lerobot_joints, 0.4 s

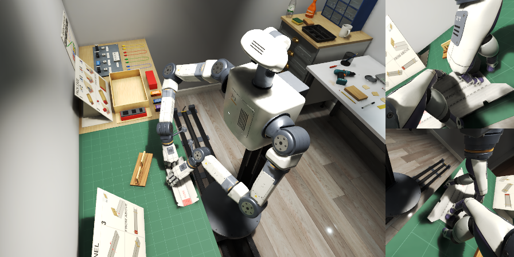R joints 43 57 -85 111 68 -44 -33, 361 -180 20, -1 -16 -99, 10 98 -16, 21, tips 15 28 124, 23 63 125, 6 66 125, -10 40 66, -21 39 59. L joints 18 10 -73 102 -14 -81 71, 370 -78 17, 1 -6 -100, -99 11 -2, 96, tips 14 13 121, 21 -110 121, 4 -106 123, -12 -109 120, -28 -108 100. Torso joints 806. Base. Camera 632 545 1169, -31 -59 -75, -89 45 3
{"right_j1.pos": 42.9, "right_j2.pos": 56.7, "right_j3.pos": -84.7, "right_j4.pos": 110.5, "right_j5.pos": 68.1, "right_j6.pos": -43.7, "right_j7.pos": -33.4, "right_grip.pos": 22, "right_thumb_x.pos": 15.0, "right_thumb_y.pos": 28.2, "right_thumb_z.pos": 124.4, "right_index_x.pos": 23.2, "right_index_y.pos": 63.5, "right_index_z.pos": 124.9, "right_middle_x.pos": 6.3, "right_middle_y.pos": 65.6, "right_middle_z.pos": 125.2, "right_ring_x.pos": -9.6, "right_ring_y.pos": 40.1, "right_ring_z.pos": 66.4, "right_little_x.pos": -20.8, "right_little_y.pos": 39.0, "right_little_z.pos": 59.2, "left_j1.pos": 17.8, "left_j2.pos": 10.2, "left_j3.pos": -73.4, "left_j4.pos": 102.4, "left_j5.pos": -14.4, "left_j6.pos": -81.1, "left_j7.pos": 70.7, "left_grip.pos": 100, "left_thumb_x.pos": 14.0, "left_thumb_y.pos": 12.7, "left_thumb_z.pos": 121.1, "left_index_x.pos": 20.9, "left_index_y.pos": -109.8, "left_index_z.pos": 121.2, "left_middle_x.pos": 4.2, "left_middle_y.pos": -106.3, "left_middle_z.pos": 122.9, "left_ring_x.pos": -12.2, "left_ring_y.pos": -109.5, "left_ring_z.pos": 119.7, "left_little_x.pos": -27.8, "left_little_y.pos": -107.5, "left_little_z.pos": 100.2, "t1.pos": 805.6, "forward.pos": 0.0, "left.pos": 0.0, "turn_left.pos": 0.0}

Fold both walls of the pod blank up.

{"right_j1.pos": 42.8, "right_j2.pos": 56.5, "right_j3.pos": -84.9, "right_j4.pos": 109.8, "right_j5.pos": 68.1, "right_j6.pos": -43.9, "right_j7.pos": -33.6, "right_grip.pos": 28, "right_thumb_x.pos": 15.1, "right_thumb_y.pos": 28.7, "right_thumb_z.pos": 124.6, "right_index_x.pos": 25.2, "right_index_y.pos": 72.5, "right_index_z.pos": 126.9, "right_middle_x.pos": 6.3, "right_middle_y.pos": 66.3, "right_middle_z.pos": 125.9, "right_ring_x.pos": -9.6, "right_ring_y.pos": 40.2, "right_ring_z.pos": 66.6, "right_little_x.pos": -20.6, "right_little_y.pos": 39.0, "right_little_z.pos": 59.0, "left_j1.pos": 18.1, "left_j2.pos": 9.9, "left_j3.pos": -72.9, "left_j4.pos": 103.4, "left_j5.pos": -13.9, "left_j6.pos": -82.5, "left_j7.pos": 69.9, "left_grip.pos": 77, "left_thumb_x.pos": 16.0, "left_thumb_y.pos": -9.2, "left_thumb_z.pos": 125.3, "left_index_x.pos": 19.7, "left_index_y.pos": -93.3, "left_index_z.pos": 126.7, "left_middle_x.pos": 4.2, "left_middle_y.pos": -100.3, "left_middle_z.pos": 125.1, "left_ring_x.pos": -12.2, "left_ring_y.pos": -106.9, "left_ring_z.pos": 120.8, "left_little_x.pos": -27.8, "left_little_y.pos": -105.2, "left_little_z.pos": 101.6, "t1.pos": 805.1, "forward.pos": 0.0, "left.pos": -0.2, "turn_left.pos": 0.0}
